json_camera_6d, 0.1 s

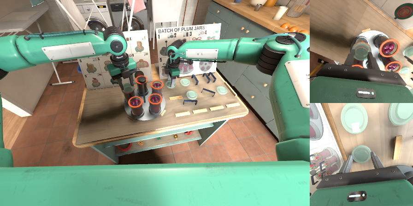R 101 -134 727, 0 60 80, 20 78 -59, 58. L -136 -87 557, 0 60 80, 85 -41 32, 40. Camera 540, 0 -60 -80
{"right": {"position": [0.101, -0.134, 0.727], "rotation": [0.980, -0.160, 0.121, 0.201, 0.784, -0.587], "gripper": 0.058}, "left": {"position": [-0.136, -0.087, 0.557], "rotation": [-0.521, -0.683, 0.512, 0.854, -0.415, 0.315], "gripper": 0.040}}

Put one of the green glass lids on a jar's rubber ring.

{"right": {"position": [0.101, -0.134, 0.727], "rotation": [0.980, -0.160, 0.121, 0.201, 0.784, -0.588], "gripper": 0.019}, "left": {"position": [-0.135, -0.087, 0.557], "rotation": [-0.521, -0.683, 0.511, 0.853, -0.415, 0.315], "gripper": 0.057}}
